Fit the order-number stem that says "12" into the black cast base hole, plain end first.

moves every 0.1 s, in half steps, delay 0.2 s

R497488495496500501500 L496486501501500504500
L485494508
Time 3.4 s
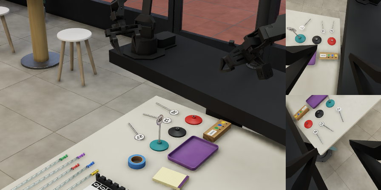C528 R487673664525579444405509470066 L574657594458576549572495569066

L465508519499498504500
L442526535498496501500
L420540552496494501500
L407550560496492501500
L400558564495492503500
L398562564495492503500
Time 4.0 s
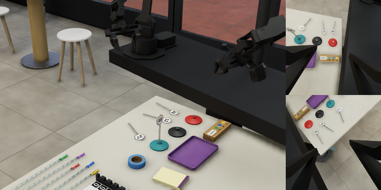C528 R487673664525579444405509470066 L568662597458578547570494571066

L398562564495492503500
L400562562496490501500
L402562563496490501500
L402564563494490500500
L402566563494490500500
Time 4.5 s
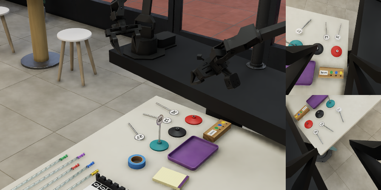C528 R487673664525579444405509470066 L550678609458580542565495576066

L403568561494490500500
L405568560493488502500
L408572556492488500500
L413576556492488500500
L420576552492488500500
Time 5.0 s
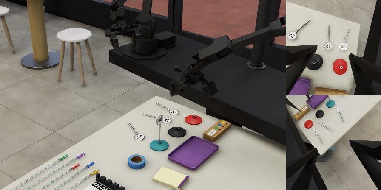C528 R487673664525579444405509470066 L532696620459584534558495581066

L433568545492488500500
L446554536494490500500
L458538529
L469518522
L477500516
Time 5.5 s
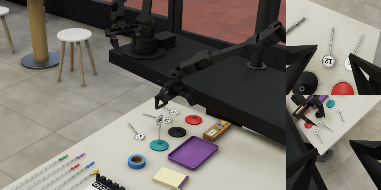C528 R487673664525579444405509470066 L519715628460588525549498587066

L482484511500500506500
hold
hold
L488480513502500507460
L486496513505494510460
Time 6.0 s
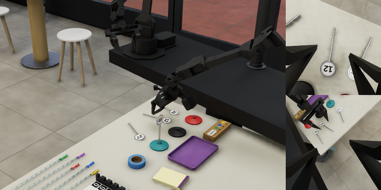C528 R487673664525579444405509470066 L517720629460589523548499588066

L484516512508490515474
L486528511508490515500
L491530510507492510496
L493518510506494508500
L495508509
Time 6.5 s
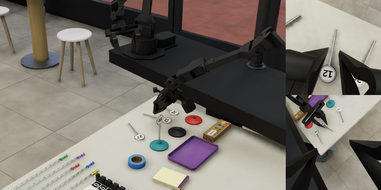C528 R487673664525579444405509470066 L515723629455586523545499589022

L497498510
hold
L497492510501500502494
hold
hold
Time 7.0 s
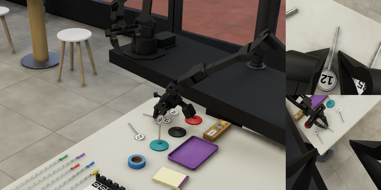C528 R487673664525579444405509470066 L515728629453585523542499591018

hold
L496492507501502502488
hold
L496492501501500502500
hold
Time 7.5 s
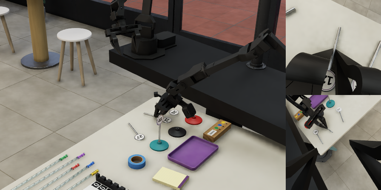C528 R487673664525579444405509470066 L515728630453585524543498590005

hold
L496492501
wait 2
L494452507496506507500
L493416510488514511500
L498388508470532516500
L498366508456548522500
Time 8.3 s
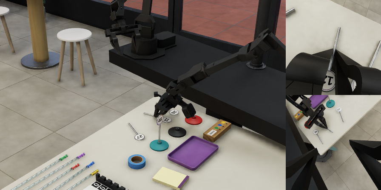C528 R487673664525579444405509470066 L515727630453585523544500590005

L503366503443558525500
L511376497438562526500
L517388486436564525500
L518394480436564525500
L521404473436564525500
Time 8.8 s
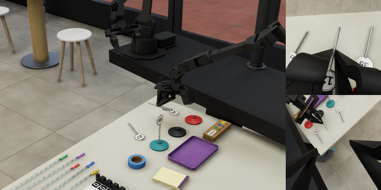C528 R487673664525579444405509470066 L518713628451587510569532565005

L524410469436564525500
L528418469436564525500
L528426469436564527500
L530434467436564525500
L529442465434566525500
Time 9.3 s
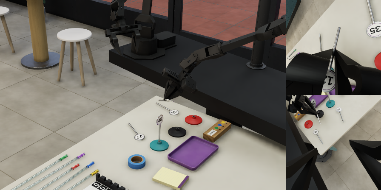C528 R487673664525579444405509470066 L524703621443582494581557509005

L529450458435566523500
L528456456435566523500
L526464455437564523500
L522470454437564523500
L518478453435564523500
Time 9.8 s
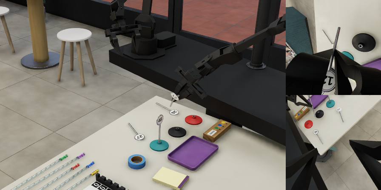C528 R487673664525579444405509470066 L532700613430570487565555448005

L515484456431564521500
L513496462431566521500
L511504470434564520500
L506508479445554517500
L502510486459540513500
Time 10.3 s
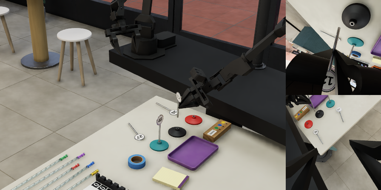C528 R487673664525579444405509470066 L537703604419557492529527408005

L500508494475524507500
L497498495
hold
hold
L485498494498500506500
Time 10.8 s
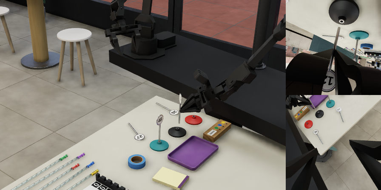C528 R487673664525579444405509470066 L538706602415552498506506400005

L479506492
L475508493500498508500
L475498493
L478490496
hold
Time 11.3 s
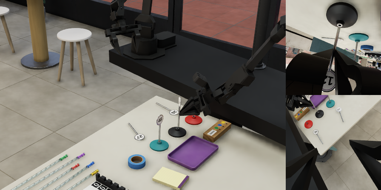C528 R487673664525579444405509470066 L537709602415552498505504400005

hold
L484482497
hold
L486484498
L487486500504498507500
L490494499503498505500
L494500500
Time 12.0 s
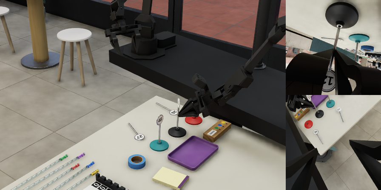C528 R487673664525579444405509470066 L536710602414551498505504400005

L494500500501500502500
hold
hold
L492488500
hold
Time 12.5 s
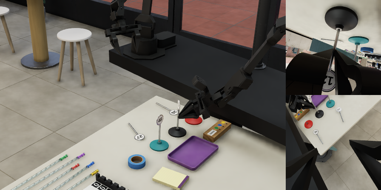C528 R487673664525579444405509470066 L536712602414551498505505400005

L490494497
L492502493505498506500
L493510494503498503500
L495512494
L495506494
hold
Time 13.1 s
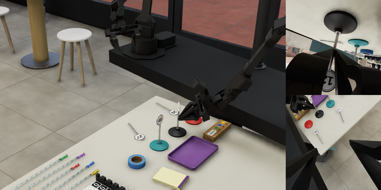C528 R487673664525579444405509470066 L537715601414552499505506400005

hold
L491494495501498502515
L487486496503498505535
L485480495
L486474498502498507520
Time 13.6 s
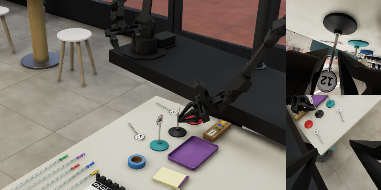C528 R487673664525579444405509470066 L537715601414551499505506400033

L495460503502500507500
L508442509502502509506
L533418510
L557402511
L576394510
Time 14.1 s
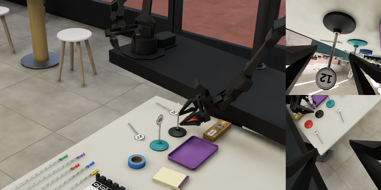C528 R487673664525579444405509470066 L538713601414551498506507400066

L583394508501502504500
L574408505
L557428504
L534450504
hold
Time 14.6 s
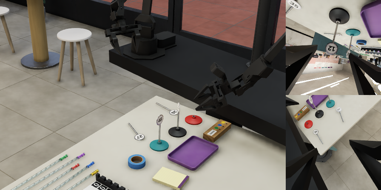C528 R487673664525579444405509470066 L552697602413550499505506400066

hold
hold
hold
hold
hold
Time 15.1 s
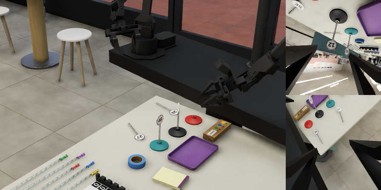C528 R487673664525579444405509470066 L556695601414550499505506400066

hold
hold
hold
hold
hold
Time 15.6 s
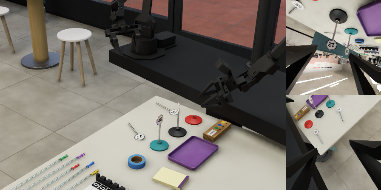C528 R487673664525579444405509470066 L556695601414550499505506400066

done
